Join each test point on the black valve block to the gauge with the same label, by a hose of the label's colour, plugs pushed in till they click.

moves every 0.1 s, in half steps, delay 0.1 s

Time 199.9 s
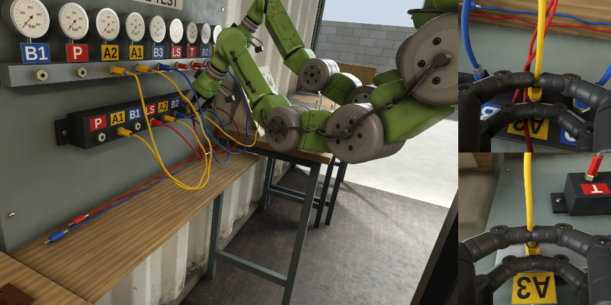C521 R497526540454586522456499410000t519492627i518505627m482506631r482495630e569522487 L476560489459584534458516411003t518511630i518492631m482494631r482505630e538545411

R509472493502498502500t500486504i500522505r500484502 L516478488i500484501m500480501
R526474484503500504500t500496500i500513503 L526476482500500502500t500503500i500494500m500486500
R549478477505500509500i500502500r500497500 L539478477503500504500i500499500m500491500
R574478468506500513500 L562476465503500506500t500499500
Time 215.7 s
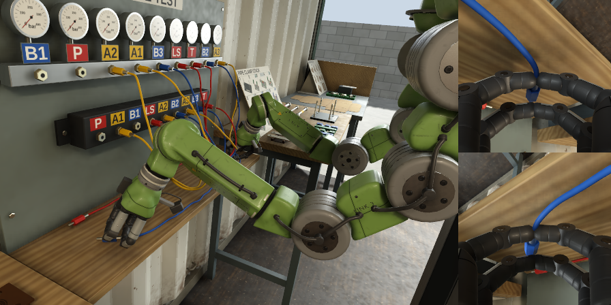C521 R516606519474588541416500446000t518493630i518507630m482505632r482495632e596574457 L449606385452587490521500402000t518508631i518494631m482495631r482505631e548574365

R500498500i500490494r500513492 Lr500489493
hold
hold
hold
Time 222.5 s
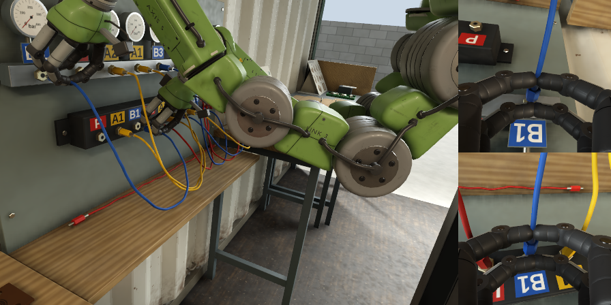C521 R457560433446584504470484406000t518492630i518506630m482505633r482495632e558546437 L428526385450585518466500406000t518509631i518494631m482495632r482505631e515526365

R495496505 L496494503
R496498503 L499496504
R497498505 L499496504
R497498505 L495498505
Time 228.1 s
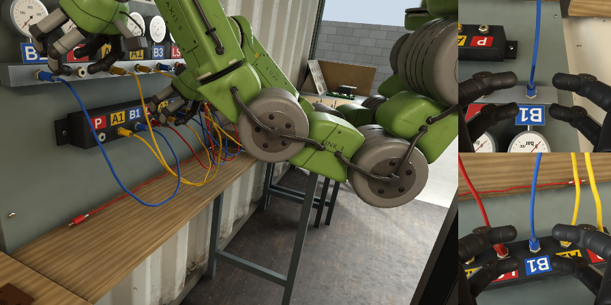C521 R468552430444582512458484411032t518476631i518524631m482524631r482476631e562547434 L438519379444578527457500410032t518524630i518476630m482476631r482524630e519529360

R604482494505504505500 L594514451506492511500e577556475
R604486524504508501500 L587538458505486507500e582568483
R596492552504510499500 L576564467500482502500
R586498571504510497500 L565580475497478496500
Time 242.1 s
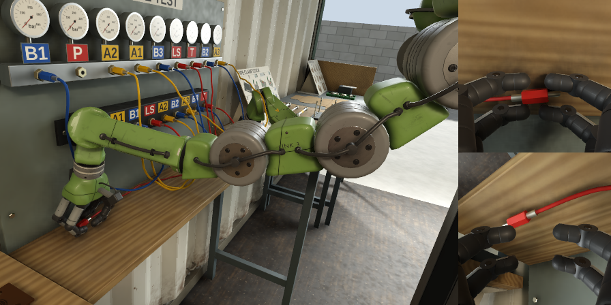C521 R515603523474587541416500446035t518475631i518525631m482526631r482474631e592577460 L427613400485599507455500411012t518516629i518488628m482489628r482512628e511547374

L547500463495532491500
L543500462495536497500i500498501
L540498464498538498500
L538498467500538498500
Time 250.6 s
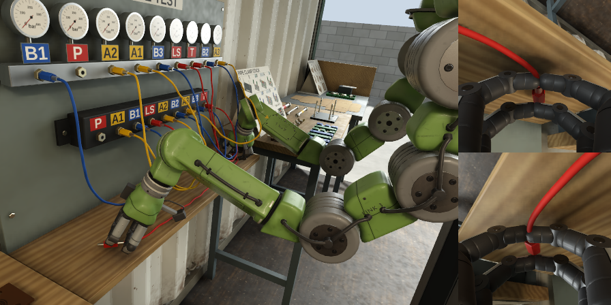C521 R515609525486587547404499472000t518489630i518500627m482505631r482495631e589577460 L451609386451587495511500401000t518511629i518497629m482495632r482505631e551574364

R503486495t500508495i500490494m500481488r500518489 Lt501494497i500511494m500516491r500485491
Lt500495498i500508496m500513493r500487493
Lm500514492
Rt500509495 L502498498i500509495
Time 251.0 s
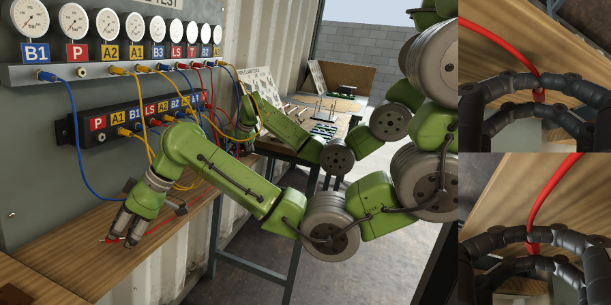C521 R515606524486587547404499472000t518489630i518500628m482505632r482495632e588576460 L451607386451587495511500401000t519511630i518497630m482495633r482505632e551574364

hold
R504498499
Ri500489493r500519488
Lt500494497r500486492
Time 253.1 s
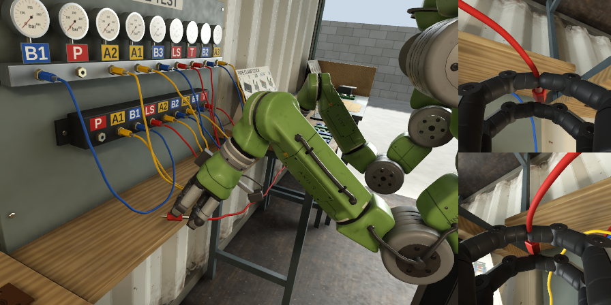C521 R546579502467583544420500440000t519489630i518500629m482505632r482496632e617580445 L485580376445584505491500400000t518510630i518497630m482495632r482505632e581572353

R474392502507486507500t500511492i500485489m500477484r500522484 L484400514501504504500t500489493i500517487m500522484r500478484
R470394500507488507500t500509494i500488492m500480487r500519487 L480404517501504504500t500493496i500512492m500517489r500483490
R467398494507488507500 L478410519501504504500t500495497i500510494m500514491r500486492
R457406478505488507500t500506497i500493496m500485492r500514492 L480422517501506506500
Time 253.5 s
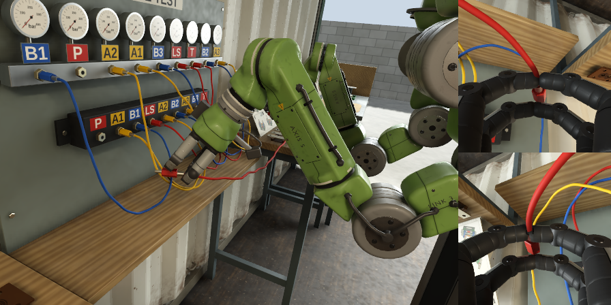C521 R540557502459580544426500432000t519489630i518500629m482505632r482496632e606571451 L481559379443582507488500401000t519510630i518497630m482495633r482505632e569564357

R448418459503488510500m500485491 L484434516501508506500
R442432441503488508500 L486448516501508504500m500515491
R440444429501488508500 L490460515500510502500
R437454424499488508500t500507496i500492495m500484490r500515490 L492470513500510502500
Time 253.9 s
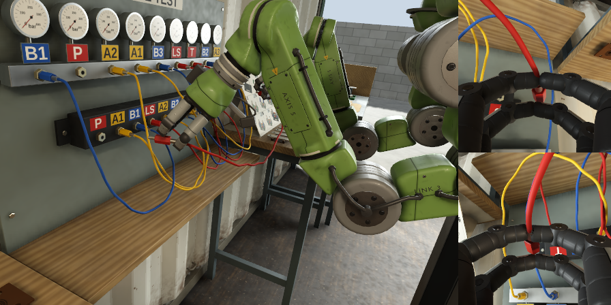C521 R528541493452577542433498426000t519489631i518500629m482506633r482495633e597560453 L477546383441580510483500401000t519511630i518497631m482495633r482505633e561556360

R437460422499488506500t500508495i500490494m500482488r500517489 L494478513500510502500
R438468418499488506500t500510494i500488492m500480486r500519487 L494484513502510502500
R438472416497488506500t500511493i500486490m500478484r500521485 L496486513502510502500
R438474416497488506500t499512492i500485489m500477483r500523483 L498490512500510502500
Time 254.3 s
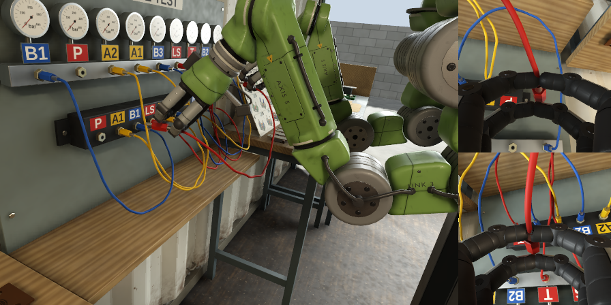C521 R514533476445575538439495421000t519489631i518500629m482505633r482495633e588554448 L475542386441580515476500403000t519511630i518497631m482495633r482505633e557553361

R438476416497490505500t499513491i500483487m500475481r500524481 L498492512500510502500
R440478415497490505500 L498494512500510502500
R440478415497490505500 L495494511500510500500
R438478416497488506500t501512492i500483487m500476482r500523482 L496494513500510500500
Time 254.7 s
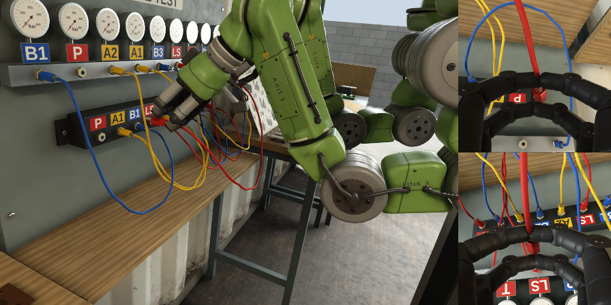C521 R501529458441574532445492417000t518490630i518500629m482505633r482496632e578549441 L474541389442579519469500405000t519511630i518497631m482495633r482505633e555552362

R436478416495488507500t501509494i500487491m500480486r500520486 L494494513502510500500
R436478418495488505500t500507496i500490493m500482489r500517489 L492498515500510500500
R437478420494490503500t500508495i500489492m500482487r500518488 L488498518500510500500
R437480426496490503500i500488492m500481487 L482502519500510500500
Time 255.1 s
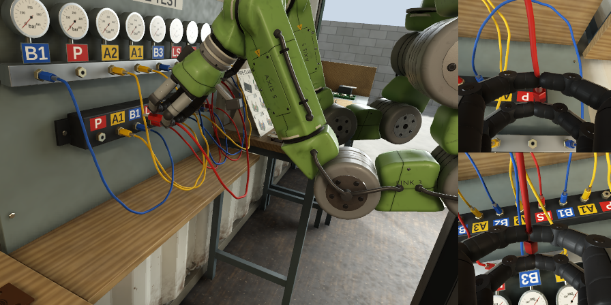C521 R487524440437573525451488413000t518490630i518500629m482505633r482495633e567545433 L472541392444579523462500408000t519511630i518497631m482495633r482505633e553551362

R441484435496490503500r500519487 L477508521500508500500
R448488459494492499500t500509494i500487491m500480486 L461522527500506498500
R455494482494494497500i500486490m500479485r500520486 L446534534499504496500
R464500501493496495500t500510494r500521485 L440542534497502496500t500493496i500511493m500516490r500485490
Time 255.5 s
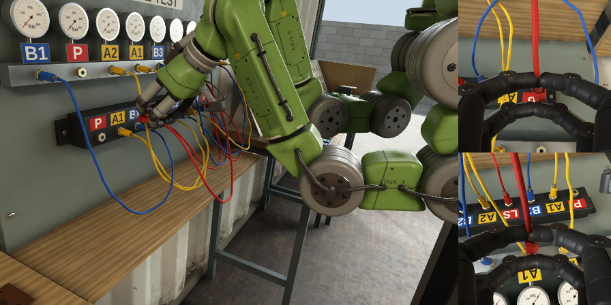C521 R474521427436575519456486411000t519490630i518500629m482505633r482496633e557539427 L465544397446580526457500410000t519511630i518497631m482495633r482505633e547552364

R471502512495496493500t500511493i500485489m500478483r500522484 L442544534497502496500t500492495i500512491m500518488r500483488
R478502515495498493500 L452544531498504498500t500491494i500514490m500520486r500481487
R482500513495498493500t500507495i500490493m500483488r500517489 L459544526500506498500t500489493i500516488m500521484r500479485
R485500512495498495500t499505497i500492495m500485491r500514491 L468542520500506500500t500488493i500518487m500523483r500477484
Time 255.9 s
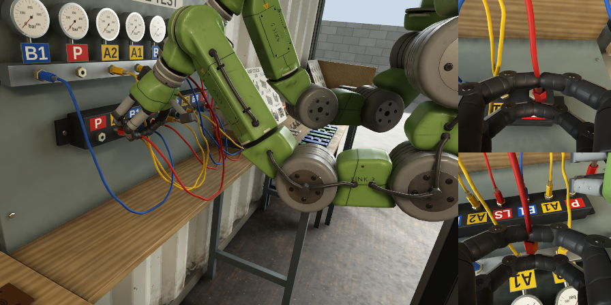C521 R467522429440579515457485411000t519490630i518500629m482505633r482496633e552534429 L453554404450583525455500411000t519511630i518497630m482495633r482505632e539553368

R489500510497498494500 L474536518500504500500t500487492i500519485m500525481r500476482
R495500507 L487520512
L497506506t500491494i500515490m500520486r500481487
Rt500504498i500495497m500488493r500511493 Lt500494497i500510494m500514491r500486492
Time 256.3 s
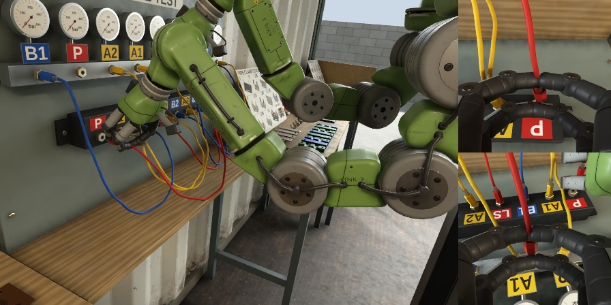C521 R465523430443581514457485411000t518490630i518500629m482505633r482495633e549531430 L448560407451583527453500412000t519510630i518497630m482495633r482505632e536555369

Rt500503498i500496498m500489494r500510494
R504498501m500489493r500511494 Lm500515491
Rt500504498i500495497m500488493r500512493
Rt500505497i500494496m500487492r500513492
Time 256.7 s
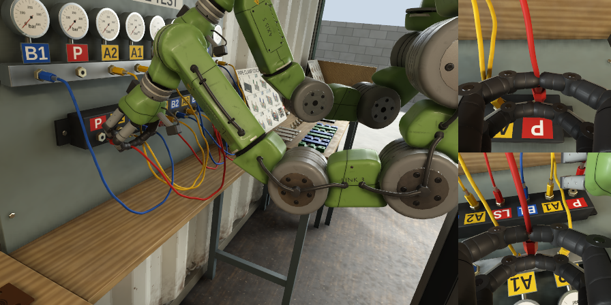C521 R465523430443581514457485411000t518489630i518500630m482505633r482495633e549531431 L448560407451583527453500412000t519511631i518497631m482495633r482505633e536555369

R503498504i500493496m500486491r500514492 L504498501
Rt500506496i500492495m500485490r500514491
Rr500515491
Rt500504498i500495497m500488493r500512493
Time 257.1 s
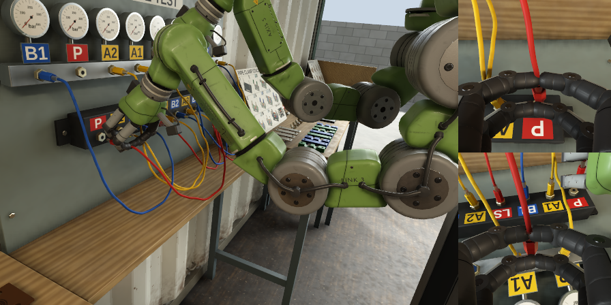C521 R465523431443581514457485411000t518489630i518500630m482505633r482495633e549531431 L448560407451583527453500412000t519511631i518497631m482495633r482505633e536555369

Rt500503498i500496498m500489494r500511494
hold
Rt500504498i500495497m500488493r500512493
Rt500505497i500494496m500487492
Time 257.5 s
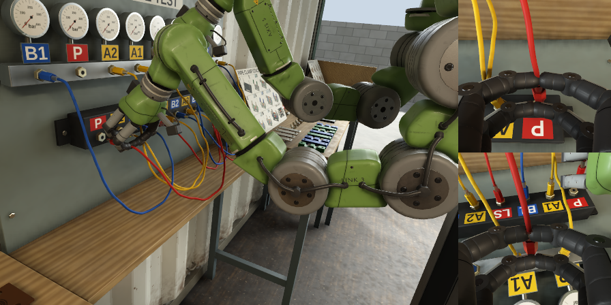C521 R465523430443581514457485411000t518489631i518500630m482506634r482495633e549531431 L448560407451583527453500412000t519511631i518497631m482495633r482505633e536555369

Rm500486491r500513492
Rt500506497i500493495m500485491r500514491 L502498502
Rt500506496i500492495m500485490r500515491 L499498504498506500500
L495498505498512500500
Rt500503498i500496497m500489493r500511494 L493500505500510500500
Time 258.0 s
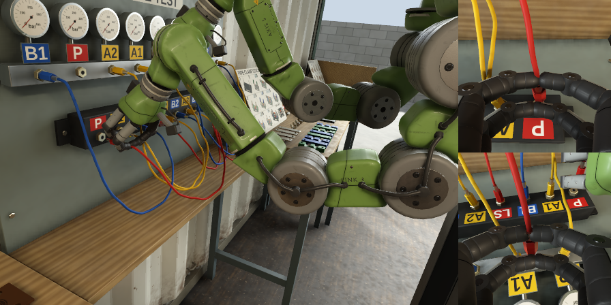C521 R465523430443581514457485411000t518490630i518500630m482505633r482495633e549531431 L448560407451583527451500413000t519511631i518497631m482495633r482505633e536555369

L491498507
L493498507
Rt500504498i500495497m500487493r500512493 L495498505
Ri500494496m500487492r500513492 L495496505500500502500
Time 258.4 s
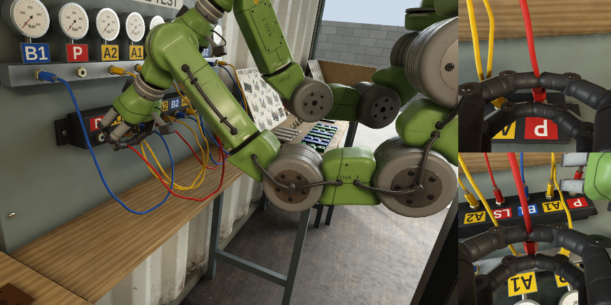C521 R465523430443581514457485411000t518489630i518501630m482506633r482495633e549531431 L445561408453583529447500415000t519511631i518497631m482495633r482505633e534554369

Rt500505497i500493496m500486491 L497496505
Ri500492495m500485490r500514491 L497498505
Rt500506497 L495498505
L493498505
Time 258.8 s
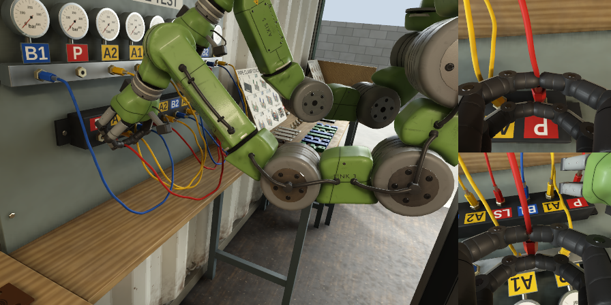C521 R465523430443581514457485411000t518490630i518500630m482506633r482495633e549531431 L444561409452583529447500415000t519511631i518497631m482495633r482505633e533554370

Rt500507496i500491494m500483489r500516490 L491498505500498500500t500493496i500511493m500516490r500485490
Rt500504498i500495497m500488493r500512493 L489500508498496500500t500492495i500513491m500518488r500483488
Rt500503498i500496498m500489494r500510494 L489500508t500491494i500515490m500520486r500481487
L493502505500498500500t500489493i500516488m500522484r500479485
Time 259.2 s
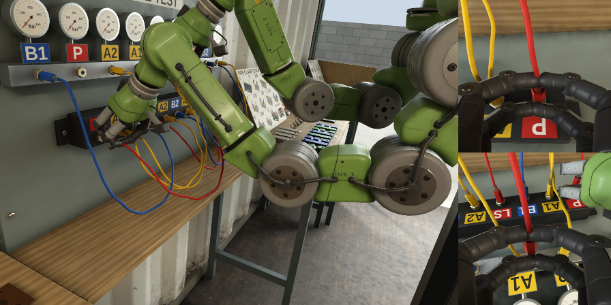C521 R465522430443581514457485411000t518490630i518500630m482506633r482495633e549531431 L442561410452583528449500414000t519510630i518497630m482495633r482505633e531553371

Ri500495497m500488493r500511494 Lt500488493i500518487m500523483r500477483
Rt500504497i500494496m500487492r500512492 L495498505t500487492i500520486m500525481r500476482
Rt500505497m500486492r500513492
Ri500493495m500485491r500514491
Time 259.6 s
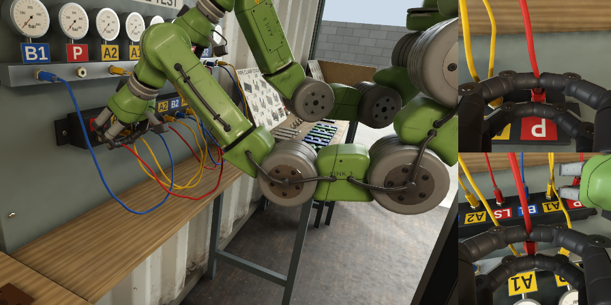C521 R465522430443581514457485411000t518489630i518500630m482506633r482495633e549531431 L442561410452583528449500414000t519510630i518497630m482495633r482505632e531553371

Rt500506496i500492495m500485490r500515491
hold
Rt500504498i500495497m500488493r500512493
Rt500503498i500496497m500489493r500510494
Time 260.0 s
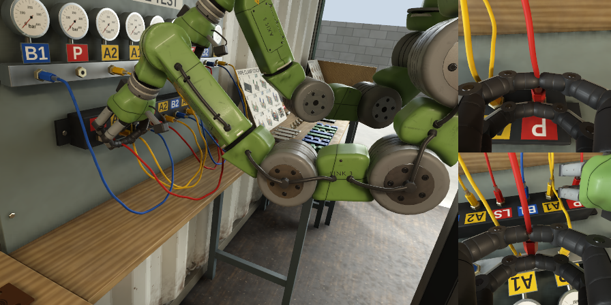C521 R465522430443581514457485411000t518490630i518500630m482505633r482495633e549531431 L442561410452583528449500414000t519510630i518497630m482495633r482505632e531553371

Rr500511494 L493498505498498502500t500483488i500525479m500530473r500470474
Rt500504498i500495497m500488493r500512493 L491498505498492500500t500482487i500526477m500531471r500469472
Ri500494496m500487492 L489500506498490500500i500527477
Rt500505497i500493496m500486491r500513492 L483500506500490500500
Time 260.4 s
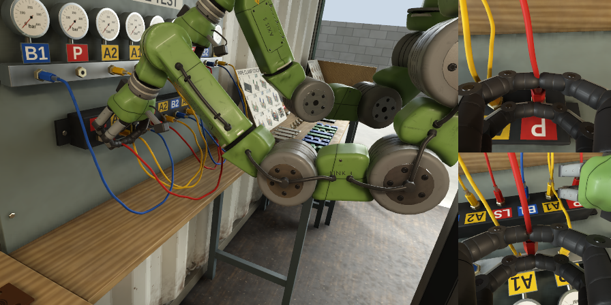C521 R465522430443581514457485411000t518489630i518501630m482506633r482495633e549531431 L442561410452584526452500412000t519510629i518497629m482495633r482504632e531553372

Ri500492495m500485491r500514491 L477502509500492500500i500527478
Rt500506497 L471502512
L473506512
Lt499483490i500527480
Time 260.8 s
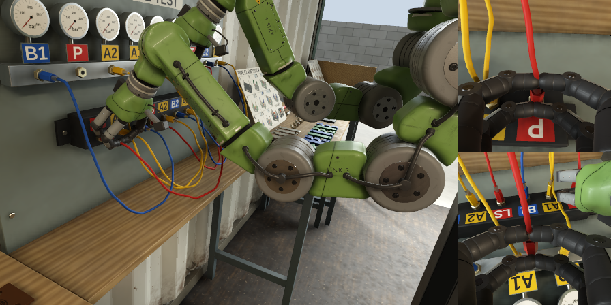C521 R466522430443581514457485411000t518490630i518500630m482506633r482495633e549531431 L440561410452584524456501410000t519510628i518497628m482495633r482504632e529552373

R493506505t500503498i500496498m500489494r500510494 L475504509498500502500
hold
Rm500488493r500511494
Ri500495496r500512493 Lt500483490
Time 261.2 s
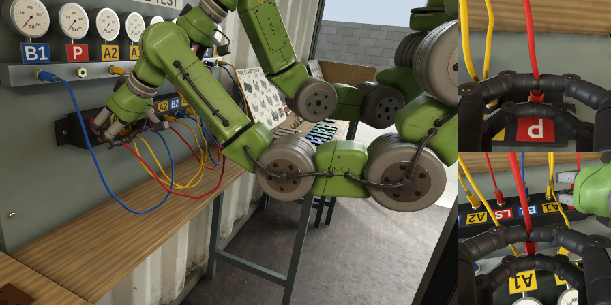C521 R466522430443581514457485411000t518489630i518501630m482506633r482495633e549531431 L440561410451584524457500410000t518509628i518498628m482495632r482504632e529552373

Rt500505497i500494496m500487492
Ri500493496m500486491r500513492
Ri500492495m500485490r500514491
Rt500506496r500515491 Li500526480m500531472
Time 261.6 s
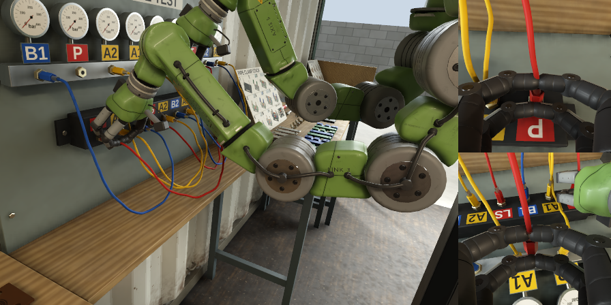C521 R466522430443581514457485411000t518489630i518500630m482506633r482495633e549531431 L440561410451584524457500410000t518509627i518497628m482495632r482504632e529552373

L481500507t500489494i500518487m500523480r500478481
L488494502t500502500i500498498m500502493r500499493
Rt500504498i500495497m500488493r500511494 L492494501t500513503i500481502m500484498r500517498
Rt500503498i500496497r500510494 L494492501t500516505i500478503m500480499r500519500
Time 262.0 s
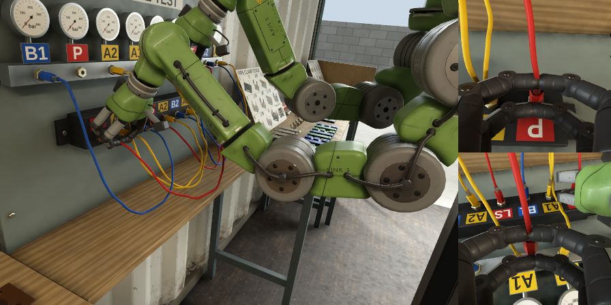C521 R466522430443581514457485411000t518490630i518500630m482506633r482495633e549531431 L440561410451584524457500410000t518510627i518497628m482495631r482505631e529552373

Rr500511494 L502480500t500515504i500477505m500479501
Rt500504498i500495497r500512493 L512470498t500505501i500478506m500485500
Rt500505497i500494496m500486492r500513492 L525474493500500502500t500500499i500491502m500490499
Ri500493496m500486491r500514492 L536480483i500501500m500494500
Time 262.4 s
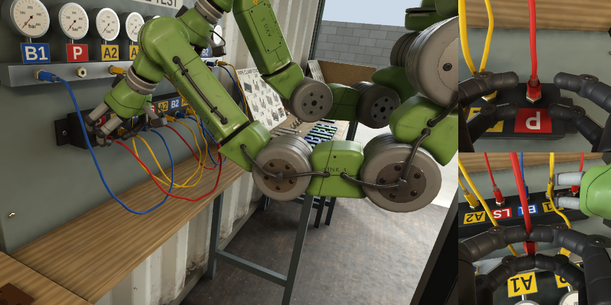C521 R464523431443581514457485411000t518489630i518501630m482506633r482495633e549531431 L440558410451584524456500410036t518526631i518474630m482474630r482523631e530551373

Rt500506497i500492495m500485491r500514491 L553478471501500504500i500505500m500499501
Rm500485490 L567476461503500504500m500503501
L581476455503500504500m500506501
Rt500503498i500496498m500489494r500510494 L586478452503498504500m500506500
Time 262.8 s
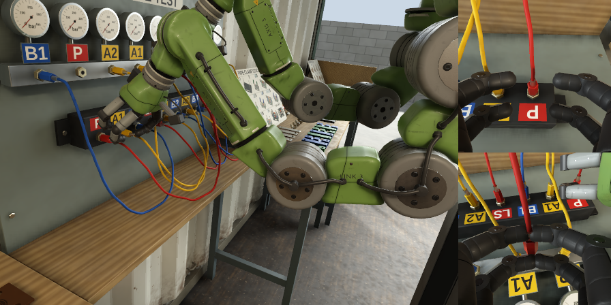C521 R465523430443581514457485411000t518490630i518501630m482506633r482495633e549531431 L450554404448582525456500410033t518524631i518475631m482470630r482524631e537554369

L585486446501496504500
Rm500488493r500511494 L578500435500494502500
Ri500495496r500512493 L560520425500490498500
Rt500505497i500494496m500487492 L541540418499486496500
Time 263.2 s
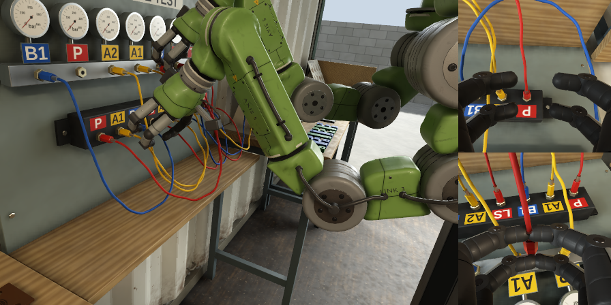C521 R465523431443581514457485411000t518489630i518501630m482506633r482495633e549531431 L467551392445580525459499409032t518524631i518476631m482475631r482524631e551558362

Ri500493496m500486491r500513492 L521556416497482492500
Ri500492495m500485490r500514491 L505564421497480490500
Rt500506497r500515491 L497566422497480492500
L495568422497480492500
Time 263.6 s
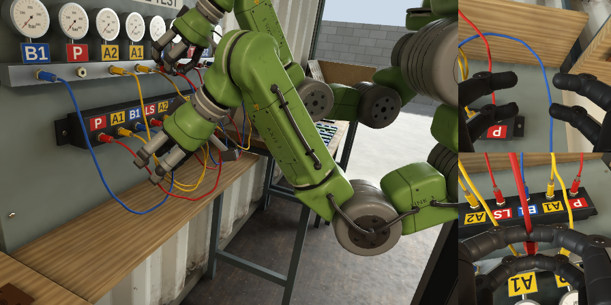C521 R465523430443581514457485411000t518490630i518500630m482506633r482495633e549531431 L472562375446582518470500405032t518524631i518476631m482476631r482524631e561564357

L496568424497480492500
Rt500504498i500495497m500488493r500512493 L496566426497480492500e515516492
Rt500503498i500496498m500489494r500510494 L497558436497482494500e513510494
R502498498i500495497m500488493r500511494 L497546448497486494500
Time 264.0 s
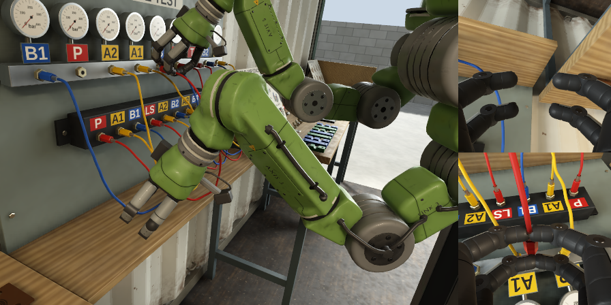C521 R465523430443581514457485411000t518490630i518501630m482506633r482495633e549531431 L471576358448585509483500401032t518524631i518476631m482476631r482524631e565569354

R487500482496500499500t500504497m500487492r500512493 L500526470497492496500
R471502462494500499500i500494496r500513492
R456502441490498499500t500505497i500493496m500486491 L502500500
R446504427488498498500t500506497i500492495m500485491r500514491
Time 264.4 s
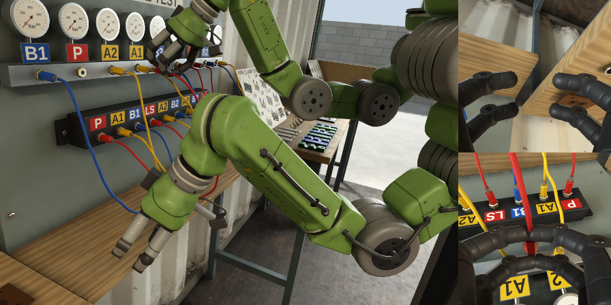C521 R461523426444582512457483411000t518489630i518500630m482506633r482495633e547529429 L470583351450587505490500401032t518524631i518476631m482476631r482524631e566570354

R441504421488498498500t500506496m500484489r500515490
R441504421488498500500t500507496i500491494m500483489r500516490
R446504431488498500500t500505497i500494496m500486492r500513492
R453502448488498502500t500503498i500496497m500489493r500510494
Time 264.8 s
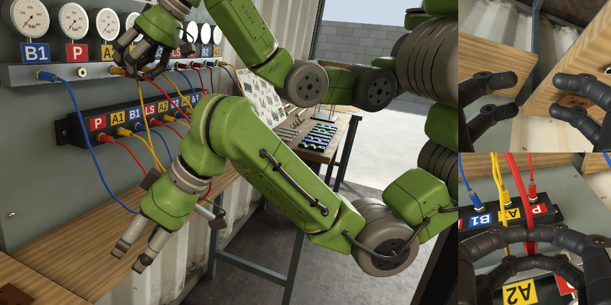C521 R449525410446584505457477412000t518490630i518500630m482505633r482495633e541520423 L470583351450587505490500401032t518524631i518476631m482476631r482524631e566570354

R460500473492498501500
R463498495i500495497m500488493r500511494
R476496505t500504498i500494497r500512493
Rt500505497i500493496m500486492r500513492
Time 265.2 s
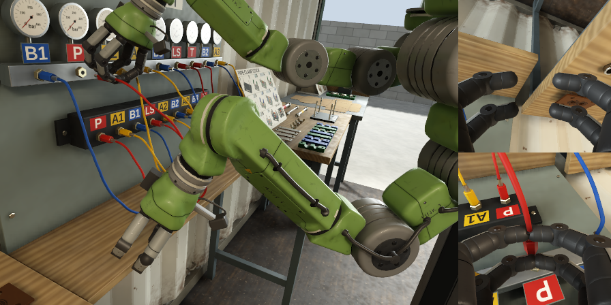C521 R439526403447585500458474413000t518489630i518501630m482506633r482495633e538509421 L470583351450587505490500401032t518524631i518476631m482476631r482524631e566570354

R502498502498500502500m500485491r500514492
Rt500506496i500492495m500485490r500515491
hold
hold
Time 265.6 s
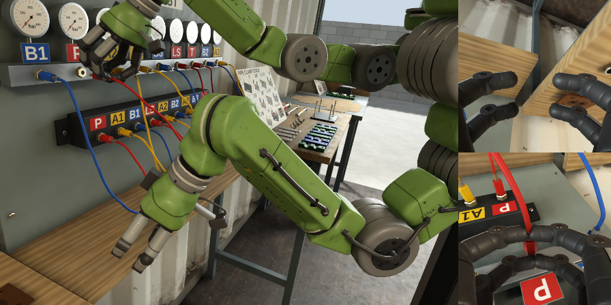C521 R438525403446584499458472414000t518489630i518500630m482506633r482495633e538508422 L470583351450587505490500401032t518524631i518476631m482476631r482524631e566570354

hold
hold
hold
hold
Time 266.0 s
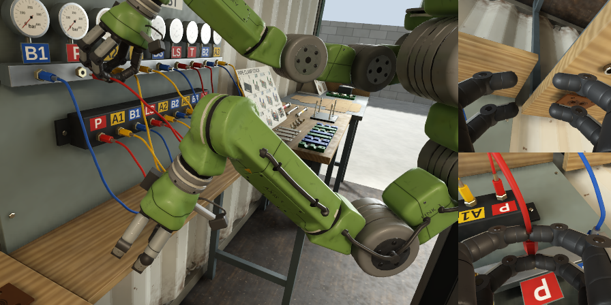C521 R437526403446584499458472414000t518489630i518500630m482506633r482495633e538508422 L470583351450587505490500401032t518524631i518476631m482476631r482524631e566570354

hold
hold
R499498504
R493498509
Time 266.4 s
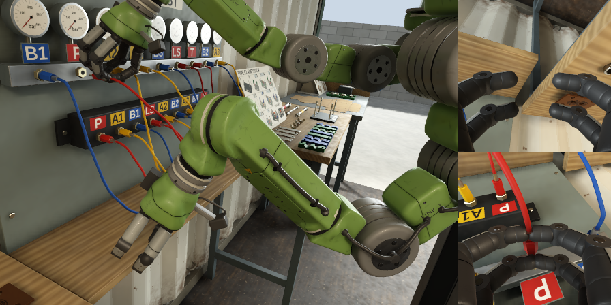C521 R438525403446584499458472414000t518489630i518500630m482506633r482495633e538508422 L470583351450587505490500401032t518524631i518476631m482476631r482524631e566570354

R491496509
R491496509
R493498507
R495496507
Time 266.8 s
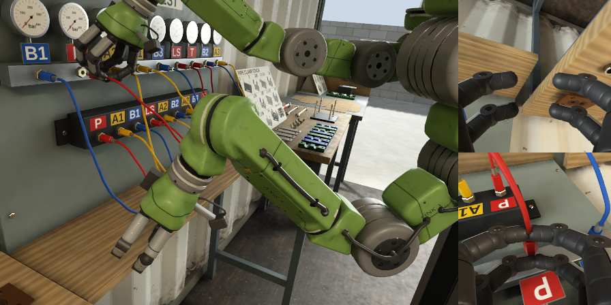C521 R435526405446584499458472414000t518489630i518500630m482506633r482495633e537505423 L470583351450587505490500401032t518524631i518476631m482476631r482524631e566570354

R497496505
R499498504
R497498505
R497498506
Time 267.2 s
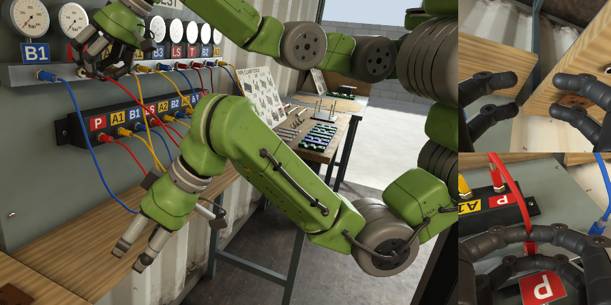C521 R433525405446584499458472414000t518489630i518500630m482506633r482495633e537502423 L470583351450587505490500401032t518524631i518476631m482476631r482524631e566570354

R495498507m500485491r500514491
R493500509t500503499i500496498m500489494r500510495
R493500511500500502500t500503498r500510494
R492500513t500504498i500495497m500488493r500511494
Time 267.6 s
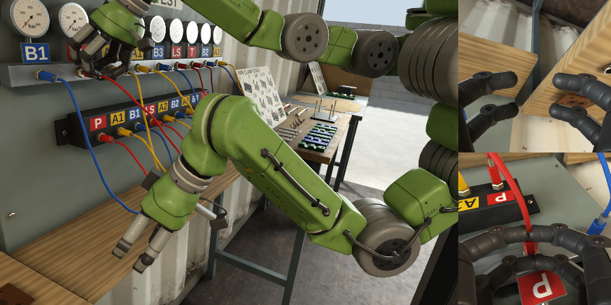C521 R432525406446584499458472414000t518489630i518500630m482506633r482495633e536498424 L470583350450587505490500401032t518524631i518476631m482476631r482524631e566570354

Rm500487492r500512493
R495502509t500505497i500494496m500486491r500513492
Rt500503498i500496498m500489493r500510494
hold
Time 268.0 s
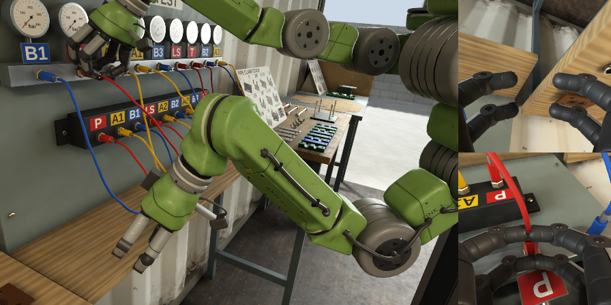C521 R431525406446584499458472414000t519489630i518500629m482506633r482495633e536497424 L470583351450587505490500401032t518524631i518476631m482476631r482524631e566570354

hold
Rm500488493r500511494
Rt500504498i500495497m500487492r500512493
R499500508502500502500
R501500508503502504500t500503499i500496499m500489494r500510495
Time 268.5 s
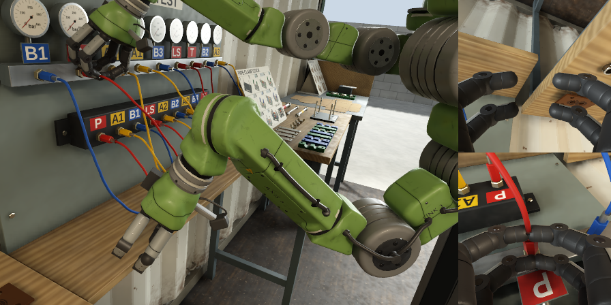C521 R431525406446584499458472414000t519489630i518500629m482506633r482495633e536497424 L470583351450587505490500401032t518524631i518476631m482476631r482524631e566570354

R499500508503502506500
R496502513i500496498r500510494
R487504520501500504500
R479506527
